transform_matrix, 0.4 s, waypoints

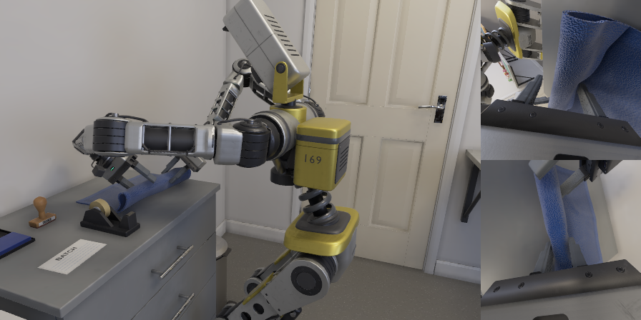R 420 68 54, 55 44 -71, 78 4 62, 29. L 421 180 56, -60 -44 -67, 74 2 -68, 69. Base. Camera -301 916 437, 45 -85 -28, -88 -48 2
right matrix: -0.298 0.782 0.548 0.420 0.899 0.037 0.437 0.068 0.321 0.623 -0.714 0.054; gripper: 0.029
left matrix: -0.316 0.735 -0.600 0.421 0.897 0.025 -0.442 0.180 -0.310 -0.678 -0.667 0.056; gripper: 0.069
base: 0.000 0.000 0.000

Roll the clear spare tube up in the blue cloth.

right matrix: -0.214 0.907 0.364 0.419 0.901 0.040 0.431 0.069 0.376 0.420 -0.826 0.056; gripper: 0.021
left matrix: -0.236 0.873 -0.427 0.420 0.899 0.029 -0.437 0.180 -0.369 -0.487 -0.792 0.056; gripper: 0.070
